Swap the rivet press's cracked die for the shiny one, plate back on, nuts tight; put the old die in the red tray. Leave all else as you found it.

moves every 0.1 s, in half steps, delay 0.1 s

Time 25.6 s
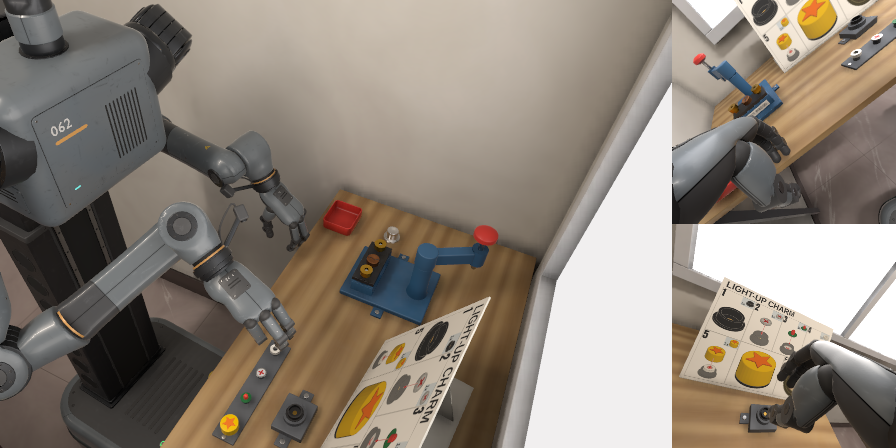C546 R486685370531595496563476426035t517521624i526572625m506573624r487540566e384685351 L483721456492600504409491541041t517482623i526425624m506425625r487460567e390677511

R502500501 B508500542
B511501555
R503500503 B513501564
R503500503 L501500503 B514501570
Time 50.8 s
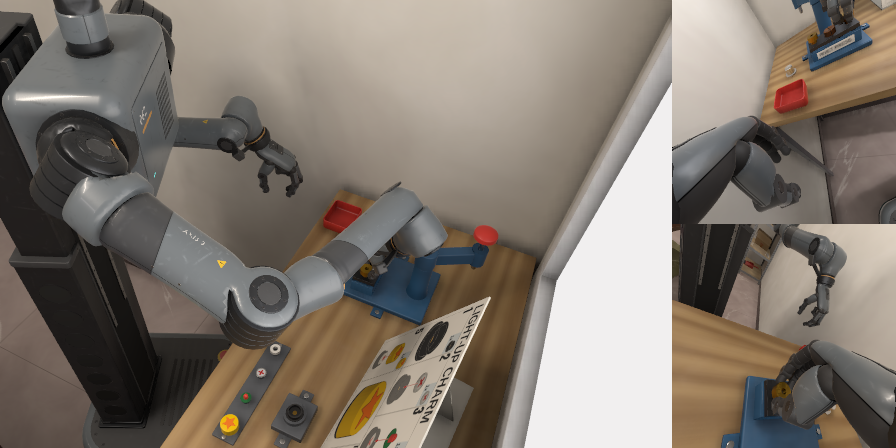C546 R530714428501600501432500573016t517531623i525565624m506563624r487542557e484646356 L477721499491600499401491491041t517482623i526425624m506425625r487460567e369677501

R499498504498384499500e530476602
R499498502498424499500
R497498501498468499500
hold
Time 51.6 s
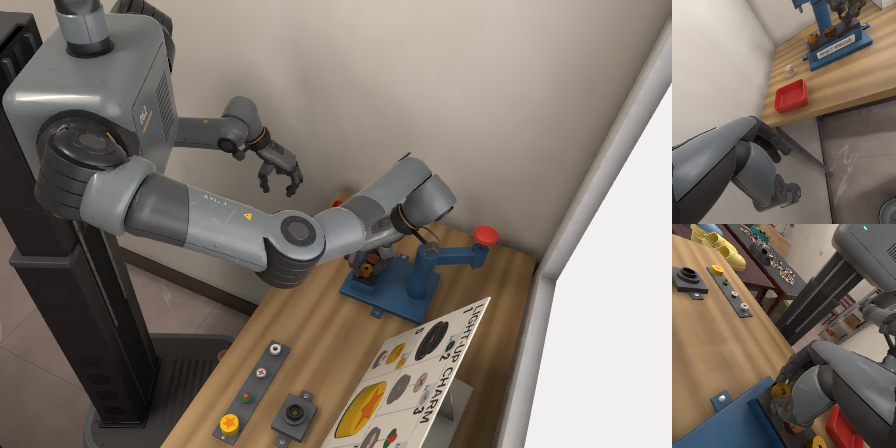C546 R530714429500600501400500503016t518531623i525565624m506562624r486543556e491642376 L477721499491600499401491491041t517482623i526425624m506425625r487460567e369677501

R500488500498506499500t500499500i500501500
R500488500500538500500t500499500i500502500m500502500
R499492497500576500500t500499500i500502500m500502500
R499496496500602500500t500496500i500504500m500506500r500500501e475514409
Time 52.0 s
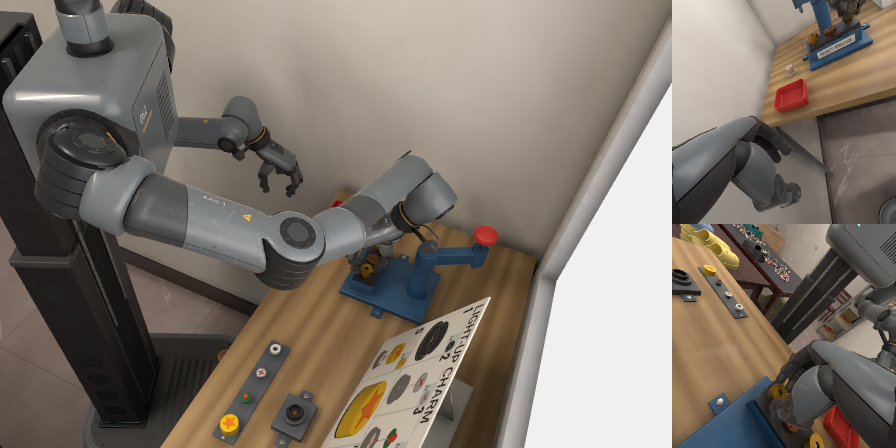C546 R530712429500600500401500514021t518528623i525568625m506564624r486543556e491642374 L477721499491600499401491491041t517482623i526425624m506425625r487460567e369677501

R499498496502616501500t500495500i500503500r500499505
R499500497502622501500m500504500r500497506
R497500497502622501500t499498500r500498507e442506393
R496500499503614499500r500499505
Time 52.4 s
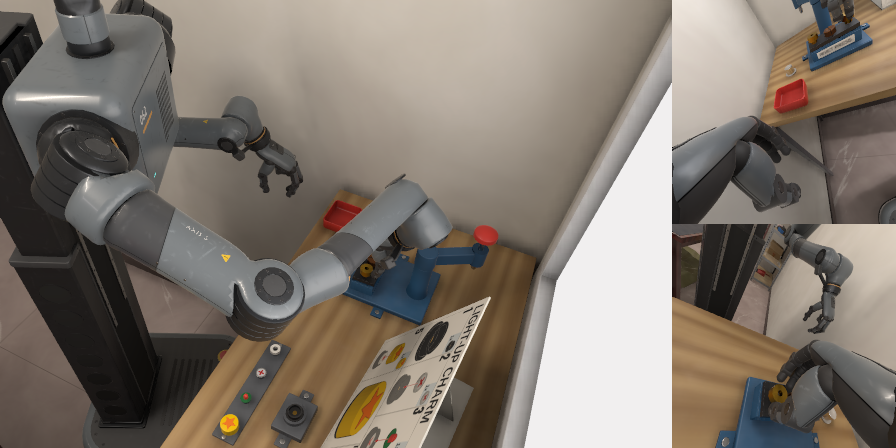C546 R530712428500600499442501581029t518524623i526571625m506570624r487541560e483646353 L477721499491600499401491491041t517482623i526425624m506425625r487460567e369677501

R498500499503606499500r500500504
R497502501502600501500e444526449
R497500503503598499500e440548466
R497500503503598499500
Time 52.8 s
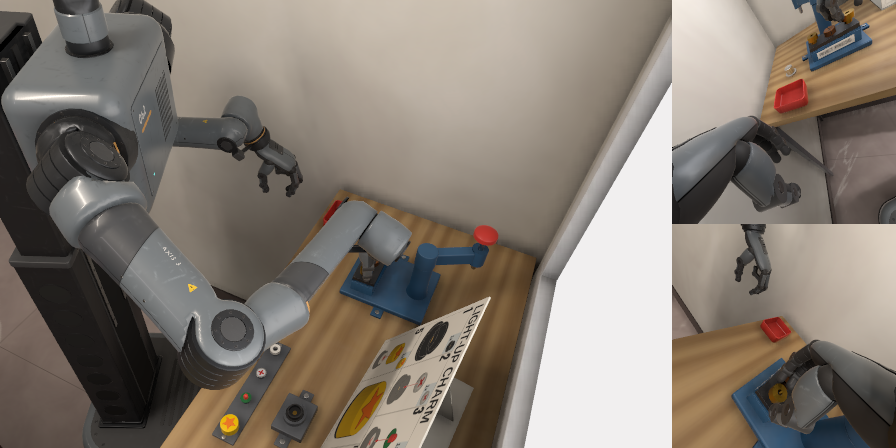C546 R529712428499600499517502599030t517523623i526571625m506570624r487540566e472647337 L477721499491600499401491492041t517482623i526425624m506425625r487460567e369677501

R497498503503602499500
R499500504501608498500
R501500504499614497500
R501500503499620497500
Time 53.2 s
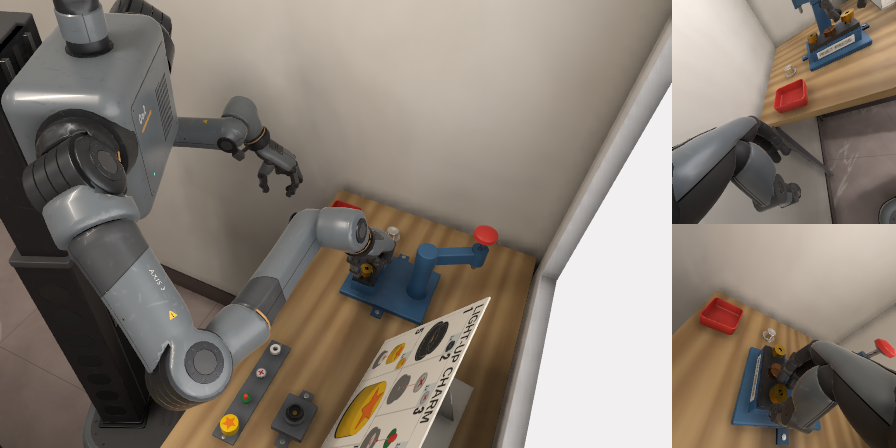C546 R529712428499600500573501568030t517523623i526571625m506570624r487540566e461662338 L477721499491600499401491491041t517482623i526425624m506425625r487460567e369677501

R502500501499624497500
R501500503499622497500
R501506503499622497500e508546623
R501510503498618499500
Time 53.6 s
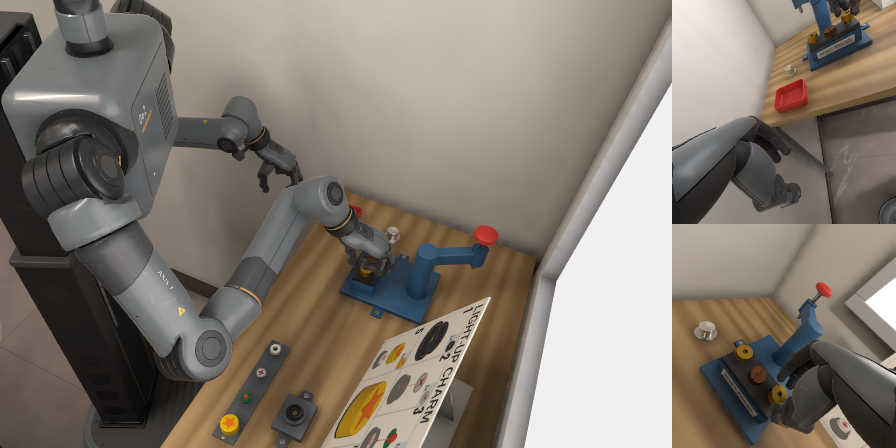C546 R529712428499600500597501477030t517523623i526571625m506570624r487540566e458678358 L477721499491600499401491491041t517482623i526425624m506425625r487460567e369677501

R499508502498578499500
R497502503498530499500
R498500499
hold
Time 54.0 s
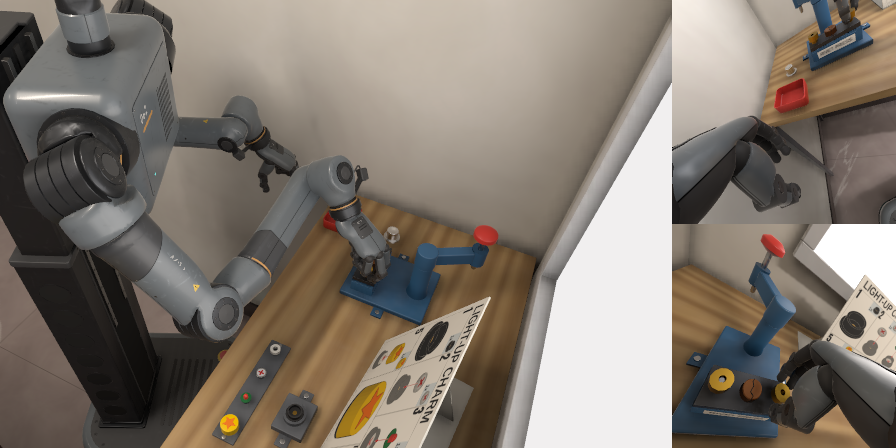C546 R529713429500600500569500428030t517523623i526571625m506570624r487540566e459682375 L477721499491600499401491491041t517482623i526425624m506425625r487460567e369677501

hold
hold
R500502500t500504500i500495500m500495500
R500504500
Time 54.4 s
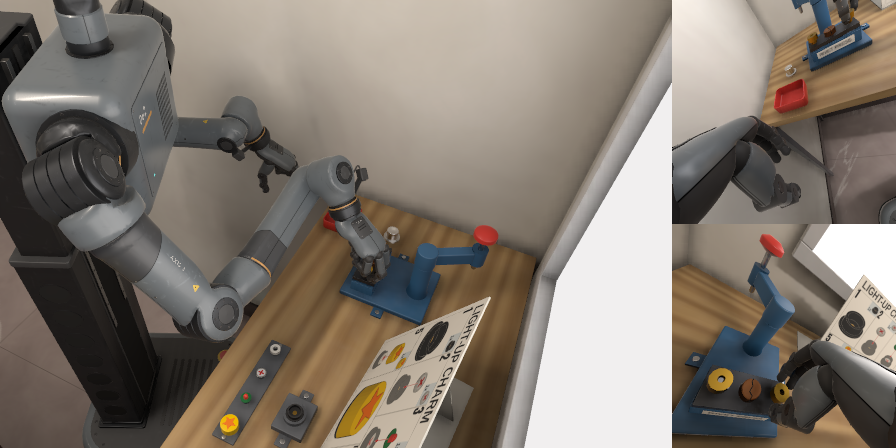C546 R529713429500600500569500428030t517523623i526571625m506570624r487540566e459682375 L477721499491600499401491491041t517482623i526425624m506425625r487460567e369677501

R501504498i500495500m500495500
Rt500503500i500495500m500495500
R500502500t500503500i500500499m500495500
R499502502500494500500i500501500m500499500
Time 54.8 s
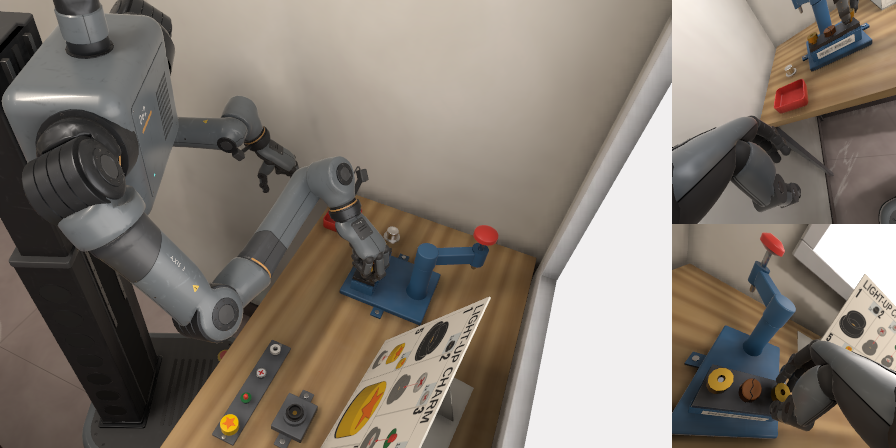C546 R529714429500600500569500428021t517527623i525566625m506565625r487540566e459682375 L477721499491600499401491491041t517482623i526425624m506425625r487460567e369677501

R497502501500462500500t501504499i500496499m500498499
R498500499500426500500t501513496i499490498m500493497r500501498e496484414
R499500497500398500500t502522492i499486496m500487494r500500497
R498500499500384500500t501517495i499489497m500490496
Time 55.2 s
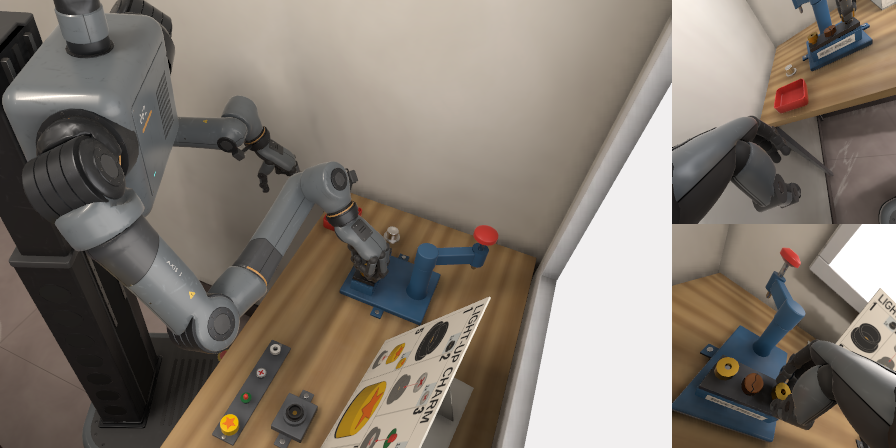C546 R529714429500600500586500449018t517529623i525565625m506564625r487540566e458680366 L477721499491600499401491492041t517482623i526425624m506425625r487460567e369677501

R498500499500380500500t502518494r500500497e497444387
R498500499500380500500t502521493i499488496m500490495r500500497
R498500499501380503500t502523492i499487496m500488495
R498500499501380503500r500500497
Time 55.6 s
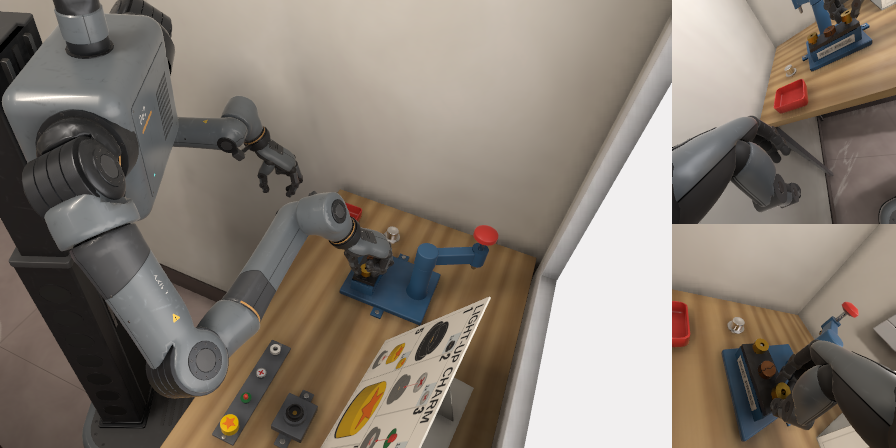C546 R529714428500600499594500533016t517530623i525564624m506563624r487540562e458669343 L477721499491600499401491491041t517482623i526425624m506425625r487460567e369677501

R498500499502390501500
R501500498502402501500r500501497
R501500498499408502500
R501500498499408502500
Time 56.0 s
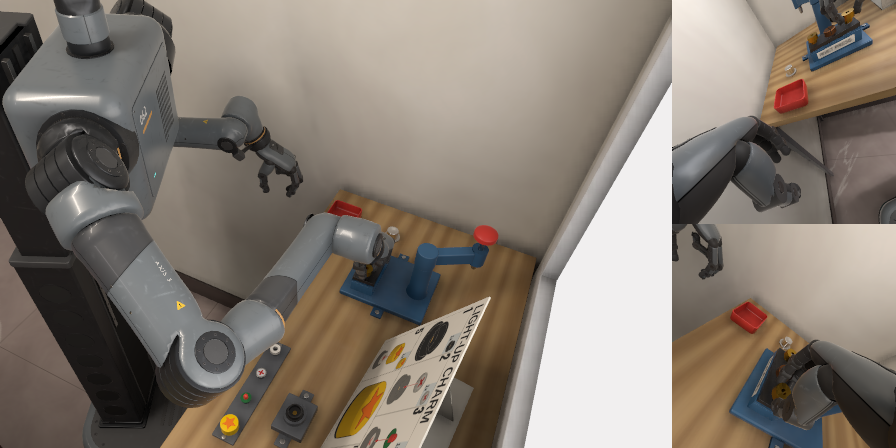C546 R529714428501600500541500591016t516530623i525564624m506563624r487541559e468651335 L477721499491600499401491491041t517482623i526425624m506425625r487460567e369677501

R502500501499406502500r500501499
R502500501499398502500
R502500501500386500500
R502500501498380499500
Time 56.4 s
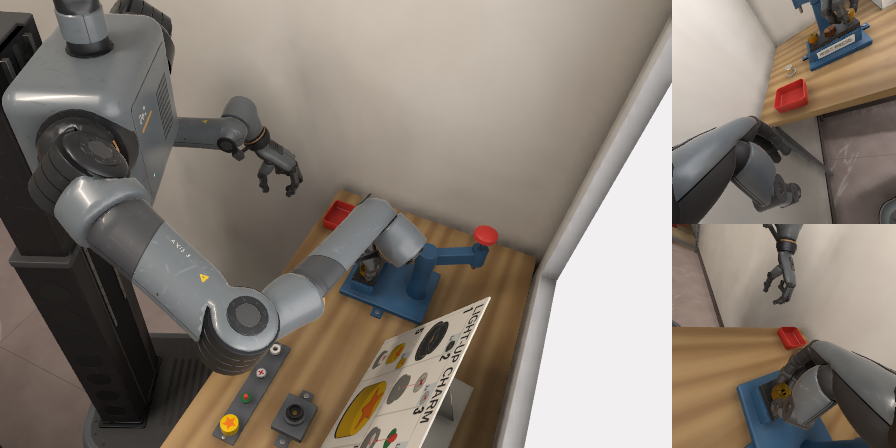C546 R529714428501600500472500596016t516530623i525564624m506563624r487542557e479645345 L477721499491600499401491491041t517482623i526425624m506425625r487460567e369677501

R502500501497378501500
R501500503497378501500
R501500503497382501500e531478611
R501500503498418499500
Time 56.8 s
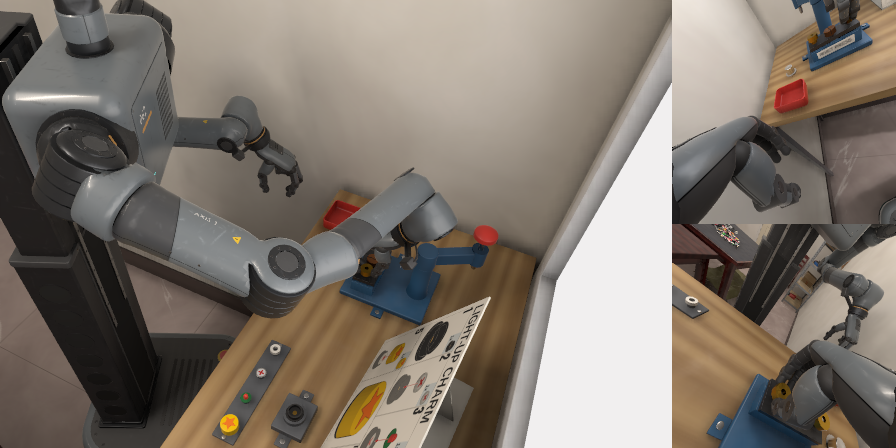C546 R529714428500600501408500539016t517530623i525564624m506562624r487542557e489644367 L477721499491600499401491491041t517482623i526425624m506425625r487460567e369677501

R502500501496466499500
R500500500498492499500
hold
hold
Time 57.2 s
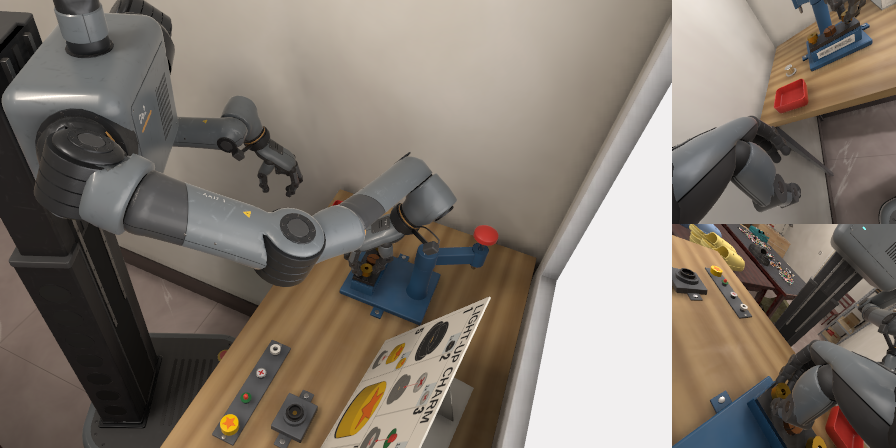C546 R529714428500600500400500503016t517530623i525564625m506562624r487542557e491642377 L477721499491600499401491491041t517482623i526425624m506425625r487460567e369677501

R500498500t502520493i499489496m500490496r500501499
R500496500t501508498i500495499m500496499r500501500
R500492500t500499500i500501500m500501500r500499500
R500490500500506500500t500499500i500501500r500499501
R500488500500538500500t500499500i500502500m500501500
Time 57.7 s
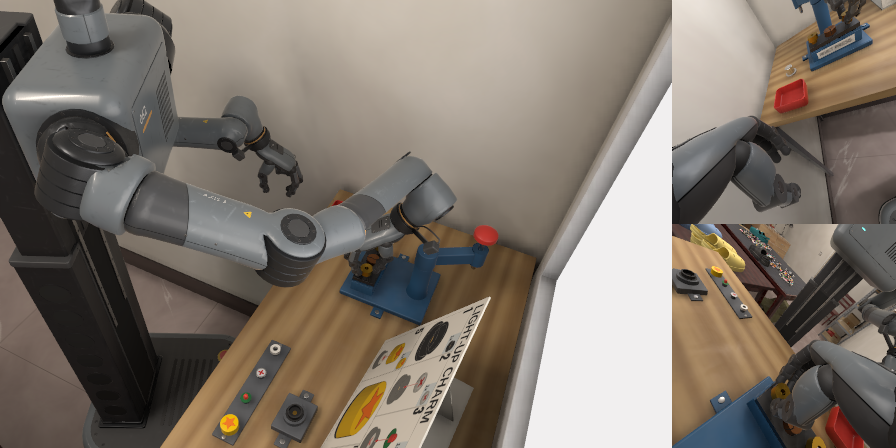C546 R529714428500600500400500503018t517529623i525565625m506563625r486543557e491642376 L477721499491600499401491491041t517482623i526425624m506425625r487460567e369677501

R500492500500576500500t500498500i500501500m500501500
R499498497500602500500t500496500i500503500m500505500e475512409
R499500497500614500500t500495500i500504500m500506500r500499504
R499500497502620501500i500503500r500498506
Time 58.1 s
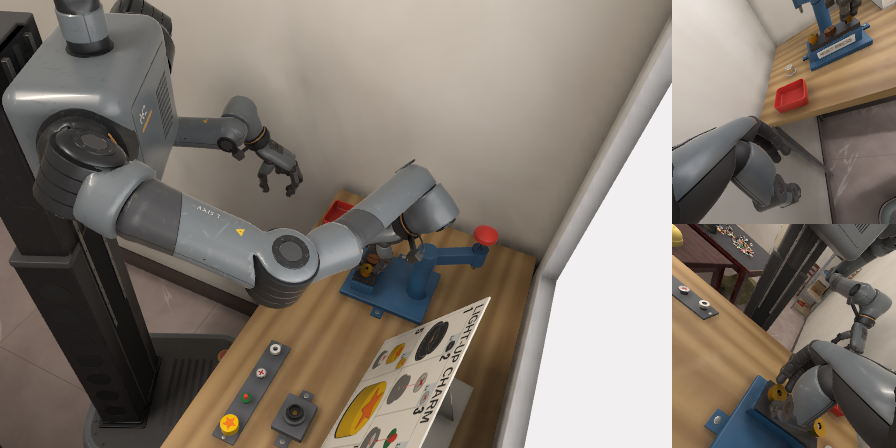C546 R530712429500600499413501549023t517526623i525568625m506566625r487542557e489643365 L477721499491600499401491491041t517482623i526425624m506425625r487460567e369677501

R498500499503620499500r500498506e445504392
R496500499503612499500r500500505
R496500499503602499500r500500504
R496502501502596501500e448518448
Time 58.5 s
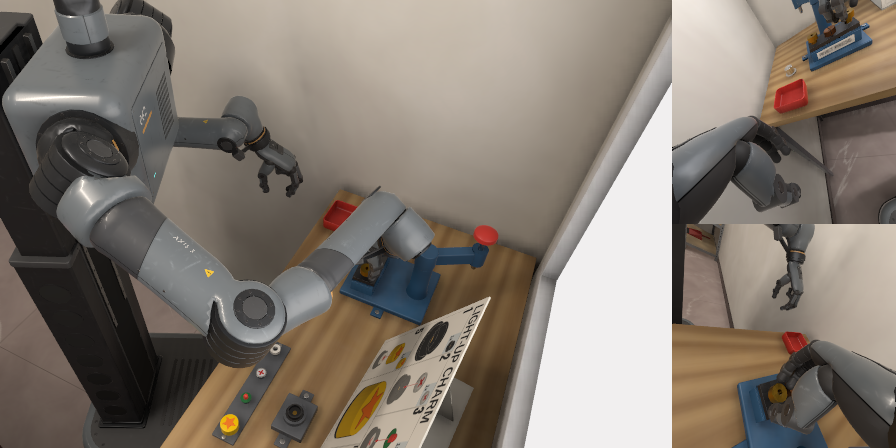C546 R530712428500600499480501598030t517523623i526570625m506570625r487540564e478644343 L477721499491600499401491491041t517482623i526425624m506425625r487460567e369677501

R497500503502594501500e443542463
R497500503503594499500
R497500503501598496500
R497502503501606498500
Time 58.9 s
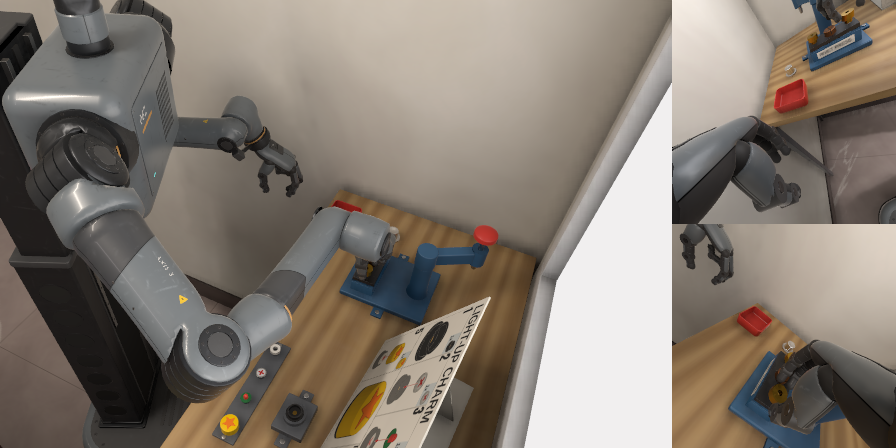C546 R529712428499600499548501588031t517523623i526570625m506570625r487540567e467651335 L477721499491600499401491491041t517482623i526425624m506425625r487460567e369677501

R499500504501614498500
R501500503501618498500
R501502503499622497500
R501502503498622499500
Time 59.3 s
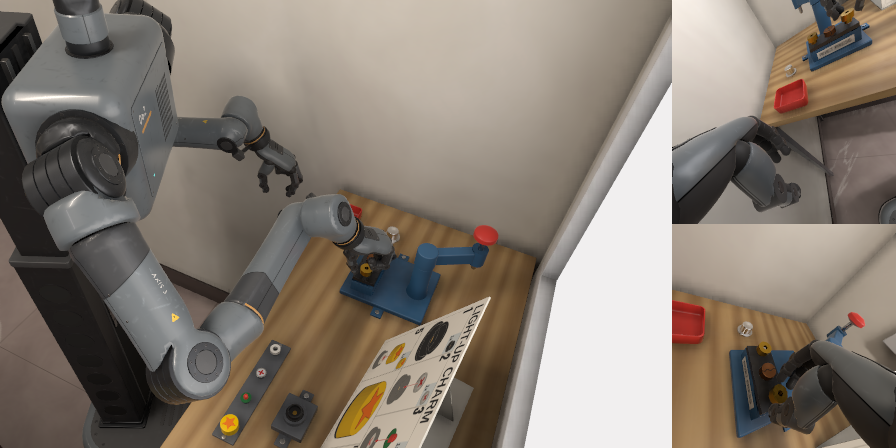C546 R529712428499600501597501525031t517523623i526570625m506570625r487540567e459669344 L477721499491600499401491491041t517482623i526425624m506425625r487460567e369677501

R499504502498622499500e508550623
R499508502498620499500
R499506504496586499500
R497504503496538499500
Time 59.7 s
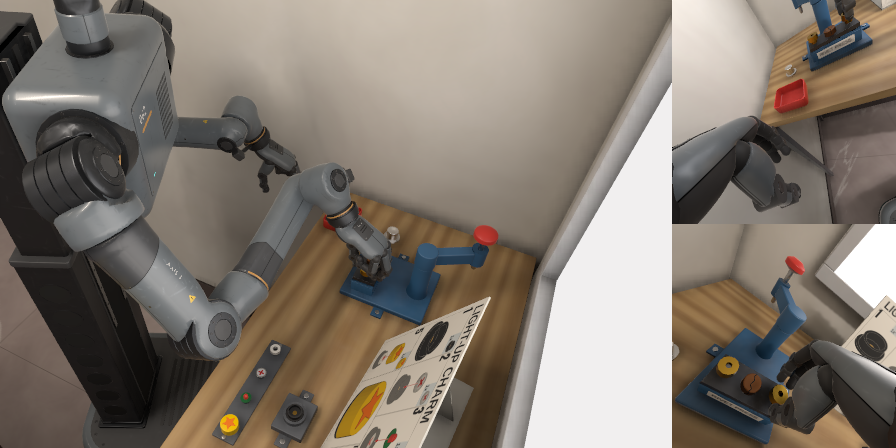C546 R529713428500600501580501440031t517523623i526570625m506570625r487540567e459680368 L477721499491600499401491491041t517482623i526425624m506425625r487460567e369677501

hold
hold
R500502500499500502500i500498500m500499500
Rt500504501i499494500m500495500
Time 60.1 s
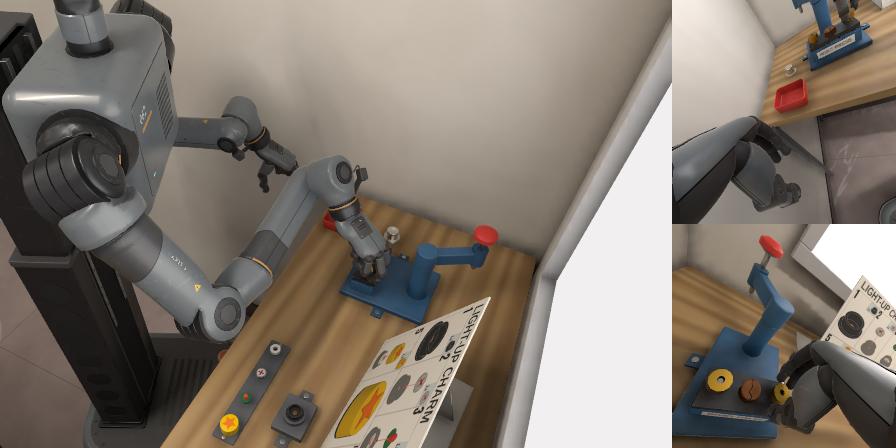C546 R529713429501600500569499428031t517523623i526570625m506570625r487540567e460681374 L477721499491600499401491491041t517482623i526425624m506425625r487460567e369677501

R500502500
Ri499494500m500495500
R499502497t500505500i500498500m500495500
R498502499500494500500t500506500m500495500
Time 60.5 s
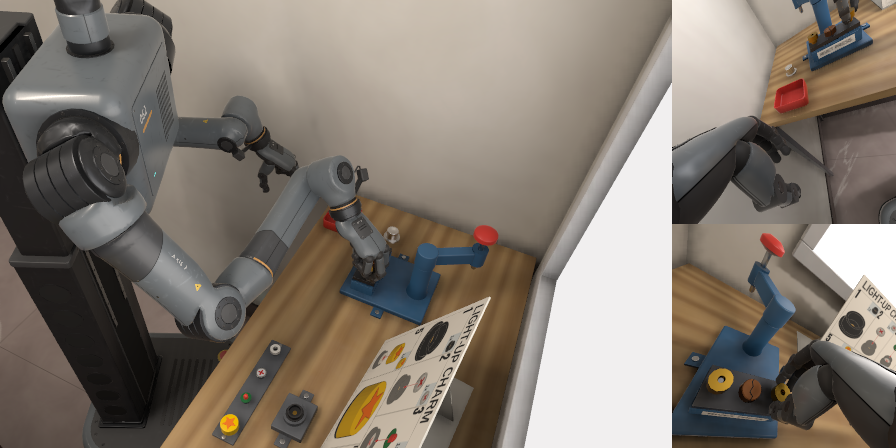C546 R529714429500600499569500428022t517526624i525565625m506566625r487540567e460681374 L477721499491600499401491491041t517482623i526425624m506425625r487460567e369677501

R497502501500462500500t500501499i500497499m500499499e499492453
R498502499500424500500t501510497i499492498m500496498r500500499
R498502499500398500500t501519494i499487496m500491496r500500497
R498500499502386501500t502521493i499487496m500490496e492456385
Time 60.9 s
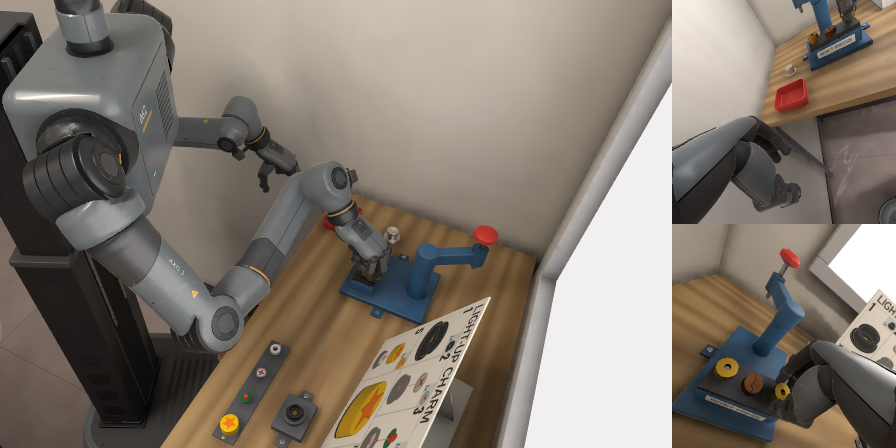C546 R529714428500600499586499450019t517528624i525565625m506564625r487540566e459679365 L477721499491600499401491491041t517482623i526425624m506425625r487460567e369677501

R498500499501380503500t502522493i499486496m500490496r500500497
R498500499500378500500t502524491i499485495m500488495r500500497
R498500499500378500500t502525491i499484495r500500497e522414419
R498500499502382501500r500500497
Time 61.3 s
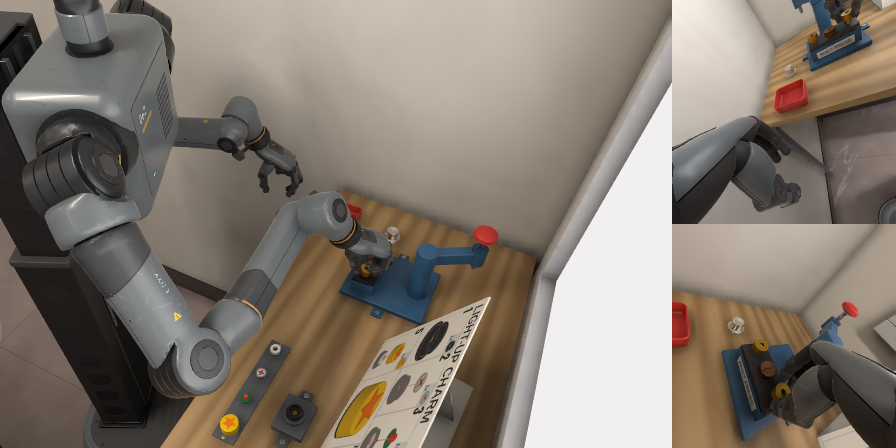C546 R529714428500600499594500533016t517530623i525564625m506563624r487540563e459668343 L477721499491600499401491491041t517482623i526425624m506425625r487460567e369677501

R501500498501392503500r500500497
R501500498501404503500
R501500498499410502500t504525491r500501498
R501500498500410500500
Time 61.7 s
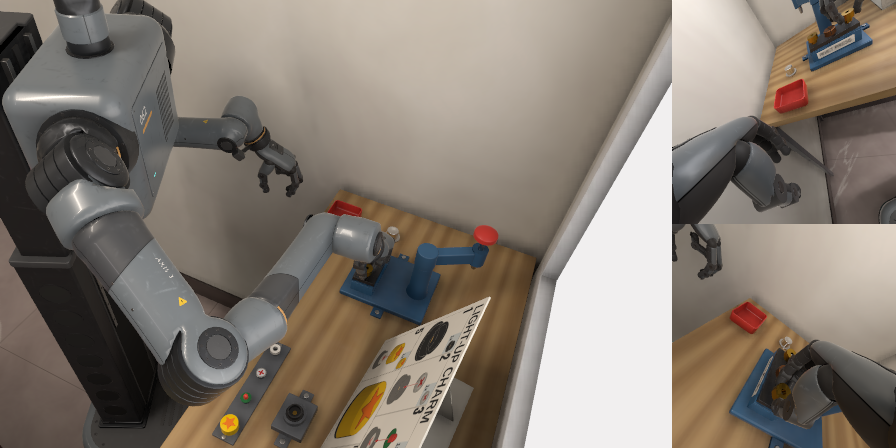C546 R529714428500600499541500591016t516530623i525563625m506563624r487540559e469648335 L477721499491600499401491491041t517482623i526425624m506425625r487460567e369677501

R503500499500408500500
R503500499499398502500t505525491r500501499
R502500501497388501500
R502500501497380501500
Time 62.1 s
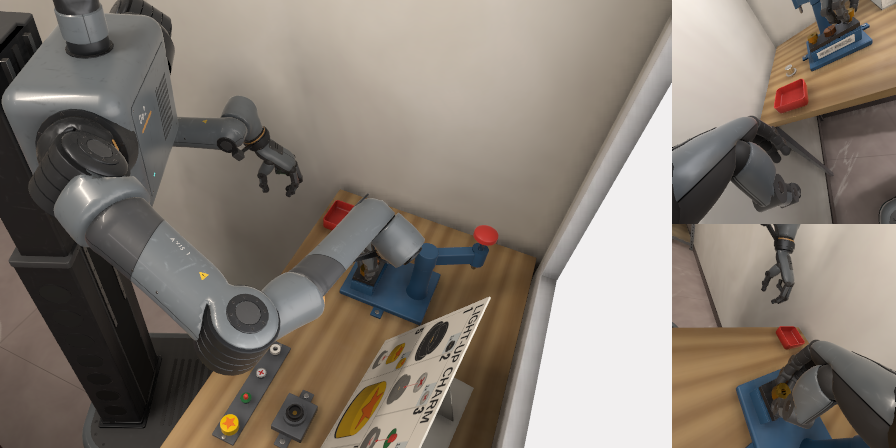C546 R529714428501600500473500596016t516530623i525563625m506563624r487541558e479644344 L477721499491600499401491491041t517482623i526425624m506425625r487460567e369677501

R502500501497378501500r500501499
R502500501498378499500
R500500500498380499500e532482609
R500500500497414501500
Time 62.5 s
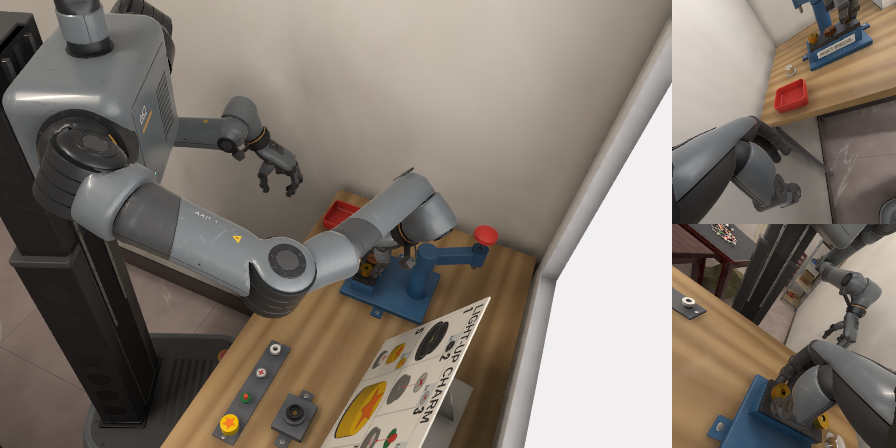C546 R529714428500600501408500540016t517530623i525563625m506562624r486542557e489643367 L477721499491600499401491491041t517482623i526425624m506425625r487460567e369677501

R502500501497462501500
R500500500
Rt502523492i499486495m500490496
Rt502518494i499488496m500492497
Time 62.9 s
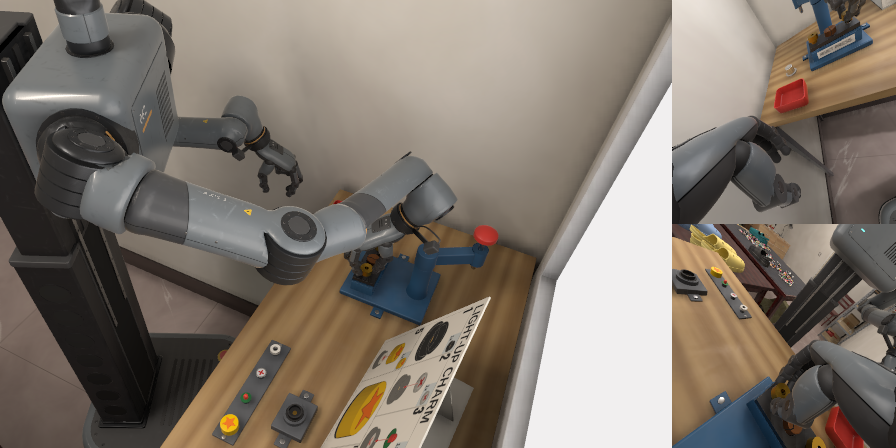C546 R529714429499600500400499503016t518530623i525563625m506562624r486543556e491641377 L477721499491600499401491491041t517482623i526425624m506425625r487460567e369677501

R500498500t501508498i500495499m500496499
Rt501500500i500501500m500500499
R500494500t500499500m500501500
R500490500t500499500i500502500m500501500
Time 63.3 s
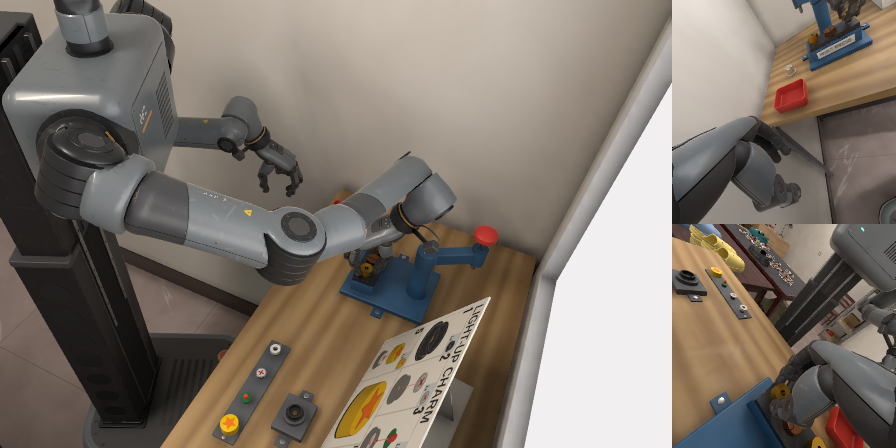C546 R529713429500600500400500503018t517529624i525564625m506563625r486543556e491641377 L477721499491600499401491491041t517482623i526425624m506425625r487460567e369677501

R500490500501528498500t500499500i500502500m500502500
R500494500501566498500t500497500i500503500m500503500
R501498498500596500500t500494499i501506499m500506499r500499504e480510419
R499500496502612501500t500496500m500505500r500498506
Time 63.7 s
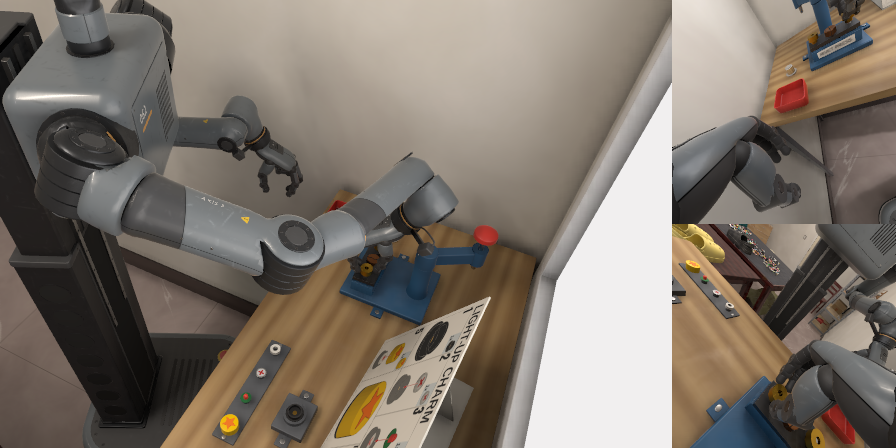C546 R529712429501600500403501525023t517526624i525567625m506566625r486543556e490642371 L477721499491600499401491491041t517482623i526425624m506425625r487460567e369677501

R499500497502618501500i500502500r500498508
R499500497502620501500e445504390
R498498499503614499500i500499500r500500504
R496500499503604499500
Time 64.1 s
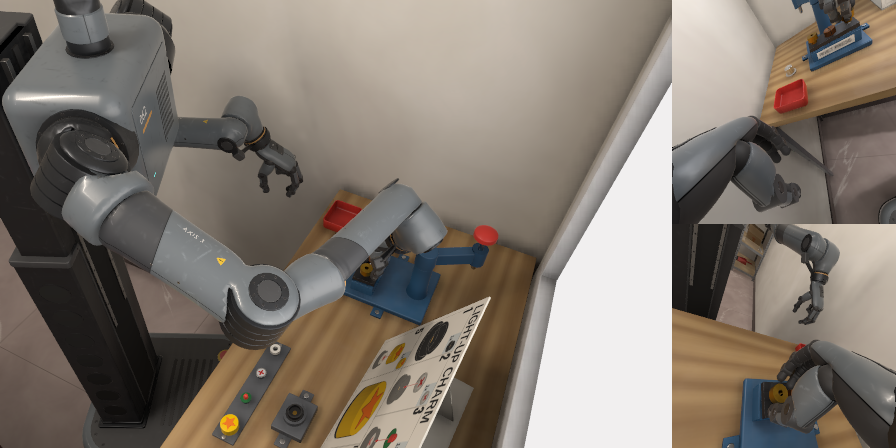C546 R530712428500600499455501589032t517522624i526571625m506570625r487540564e482644349 L477721499491600499401491491041t517482623i526425624m506425625r487460567e369677501

R496500501503598499500
R497502503502594501500r500500501e449530459
R497500503503590499500
R497500503503592499500
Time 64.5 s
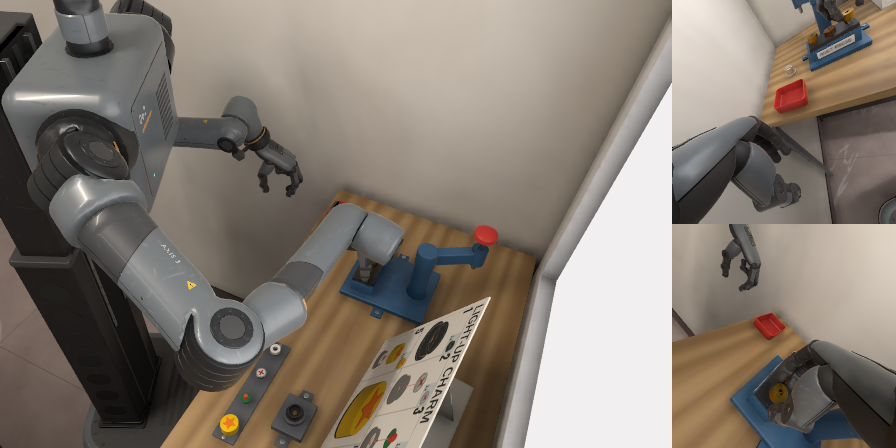C546 R529712428499600499527502596031t517522624i526571625m506570625r487541566e472645336 L477721499491600499401491491041t517482623i526425624m506425625r487460567e369677501

R499500504501598498500
R499502504501606498500
R501500504501614498500
R501500503499620497500
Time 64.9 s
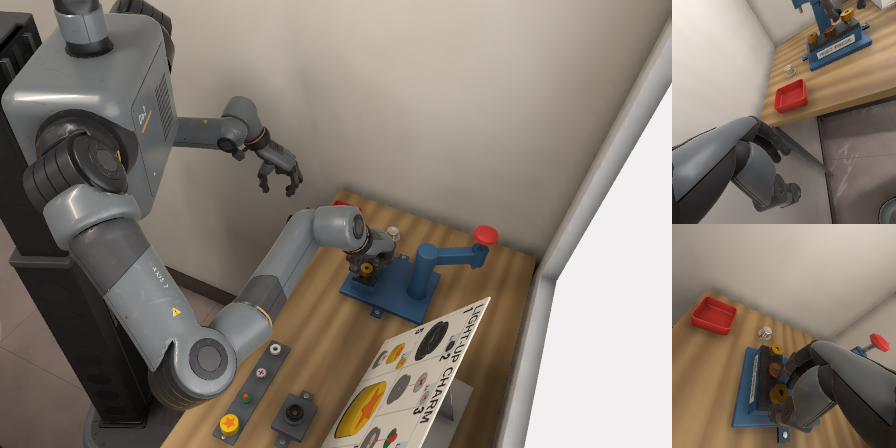C546 R529712428499600500584501555031t517522624i526571625m506570625r487540567e462660337 L477721499491600499401491491041t517482623i526425624m506425625r487460567e369677501

R502500501499622497500
R501500503499622497500
R501504503498622499500e511544627
R499508502497606501500
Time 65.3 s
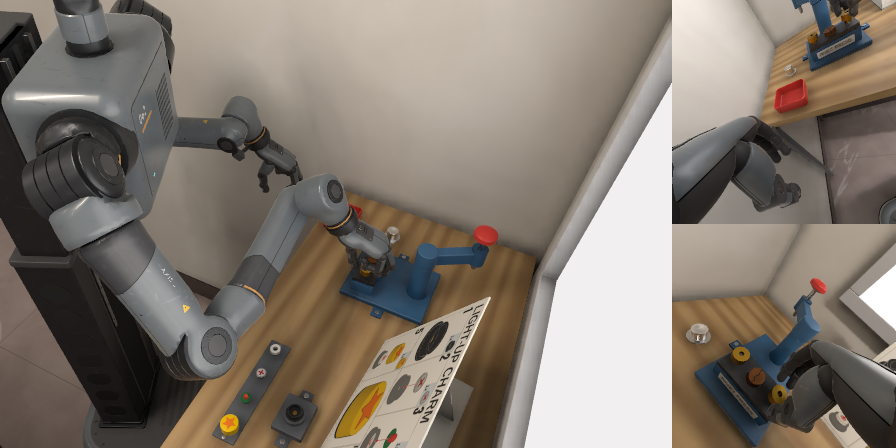C546 R529712428500600501595500470031t517522624i526571625m506570625r487540567e460676357 L477721499491600499401491491041t517482623i526425624m506425625r487460567e369677501

R497504501496562501500
R497502501
hold
R498500499500500500500
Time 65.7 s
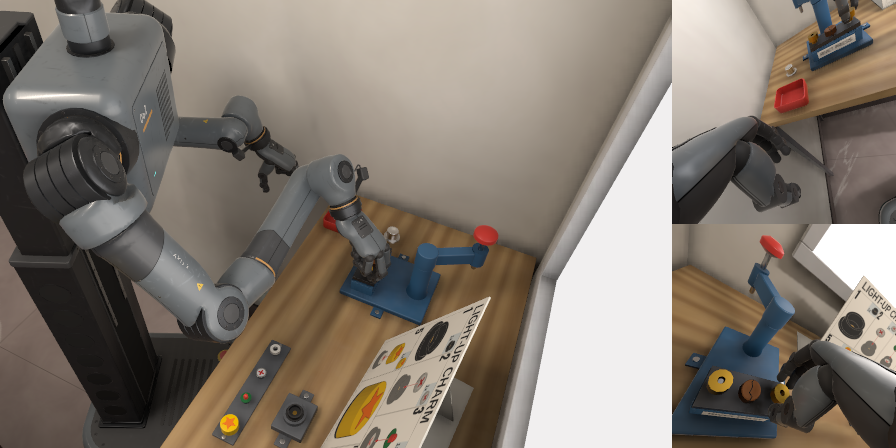C546 R529713429500600500569500428031t517522624i526571625m506570625r487540567e461680373 L477721499491600499401491491041t517482623i526425624m506425625r487460567e369677501

Rt500504500i500496500m500496500
R500502500t500505500i500495500m500495500
R500504500t499505500i500495500m500495500
Rt499505500i500495500m500495500
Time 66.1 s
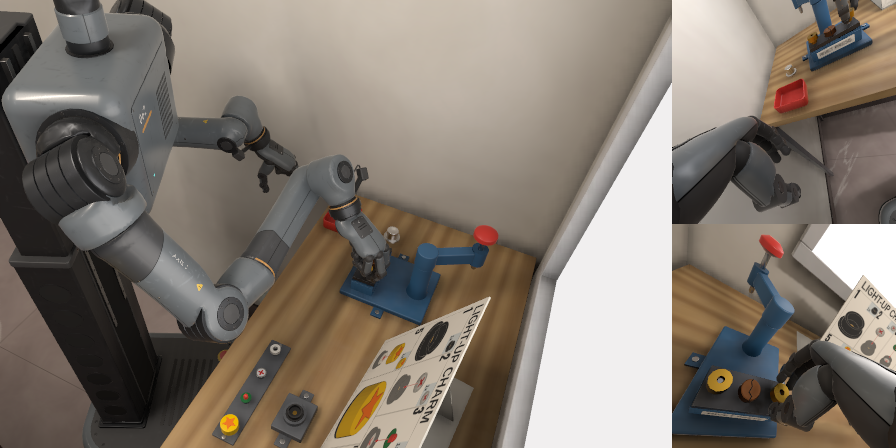C546 R529713429500600500569500428026t517525624i525568625m506568625r487540567e461680373 L477721499491600499401491491041t517482623i526425624m506425625r487460567e369677501

R500502500t500504500i500495500m500495500
R500502500t500499500i500500499m500498500
R500502500500488500500t501508498i500496499m500497499r500500499
R498502499500454500500t502518494i499491497m500493496r500500497
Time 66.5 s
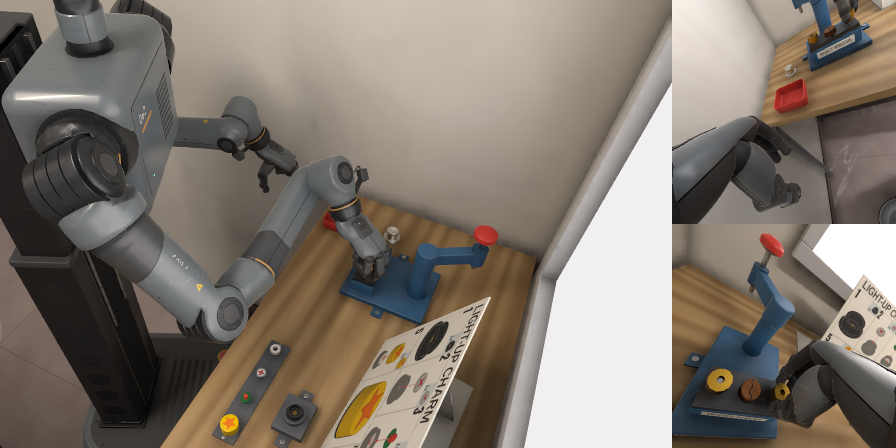C546 R529713428500600500569500428020t517527624i525565625m506564625r487540567e461680373 L477721499491600499401491491041t517482623i526425624m506425625r487460567e369677501

R498500499500420500500t502523492i499489497m500490495e496480409
R498500499500396500500t501519494i499491497m500492496r500500497
R501500498500384500500t502521493i499489497m500490496r500500497
R499500497500378500500t502523491i499488496m500489495r500500497e499434389
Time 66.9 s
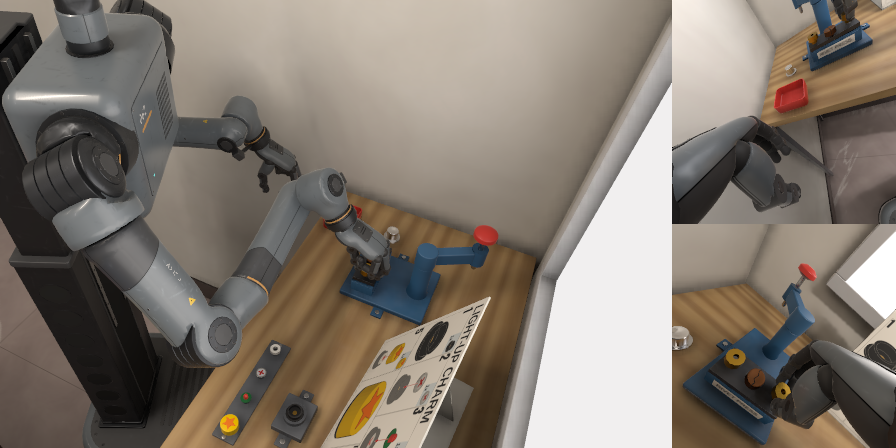C546 R529714429500600499596500471017t517530623i525564624m506563624r487541564e460676357 L477721499491600499401491491041t517482623i526425624m506425625r487460567e369677501

R498500499500378500500t502525491i499487496m500488495r500500497
R500500500501378503500r500500497
R500500500501382503500
R501500498502396501500r500501497
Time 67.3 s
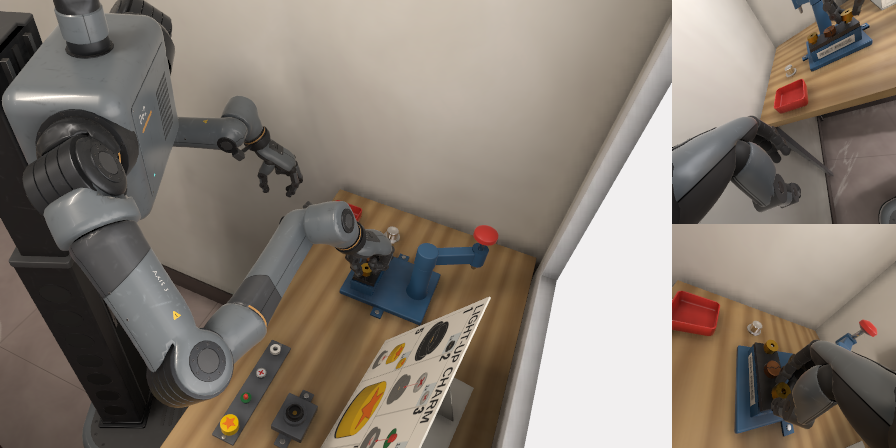C546 R529714428500600499582501557016t516531623i525564624m506564624r487541560e462660338 L477721499491600499401491491041t517482623i526425624m506425625r487460567e369677501

R501500498502406501500
R501500498499410502500
R503500499499412502500t504524491r500501499
R502500501499410502500
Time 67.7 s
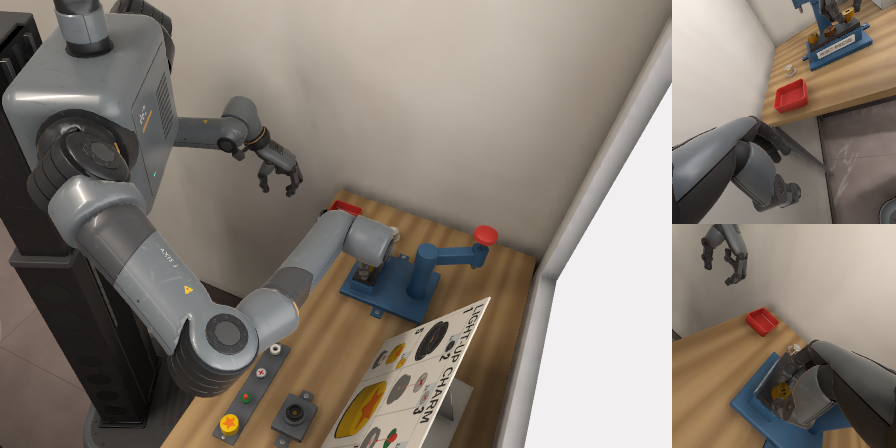C546 R529714428501600499523501597016t516531623i525564624m506564624r487542557e472644336 L477721499491600499401491491041t517482623i526425624m506425625r487460567e369677501

R502500501500400500500
R502500501499386502500
R501500503499380502500
R501500503497378501500
